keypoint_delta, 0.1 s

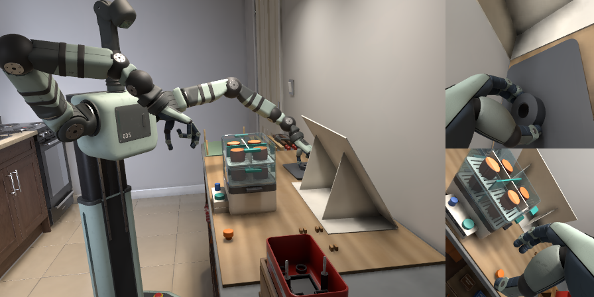R -127 203 921, 1 100 -2, 97 0 23, 49, tips 13 8 104, 20 70 105, 6 70 105, -9 33 55. L 332 429 1386, 0 100 -1, -72 1 70, 39, tips 13 -14 104, 20 -66 105, 5 -65 105, -8 -36 47. Base. Camera 462, -1 23 97, 100 6 0

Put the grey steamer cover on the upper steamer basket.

R500500500496500499504500501t500500500i500500500m500500500r500500500 L500500501510500489489501510t502479495i499511498m500511497r500500500 B500500500
